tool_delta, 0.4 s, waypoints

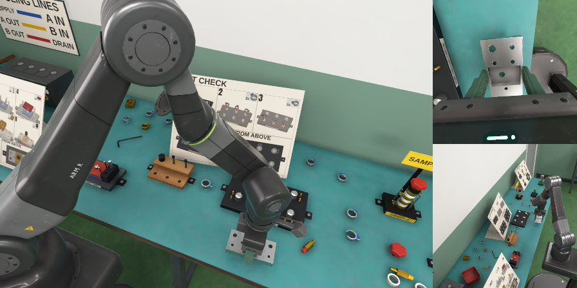R 125 661 335, -1 100 0, -29 0 -96, 58. Base. Camera 716, 4 68 73, 100 -5 0

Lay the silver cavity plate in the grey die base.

R442487451500500501490 B500500500
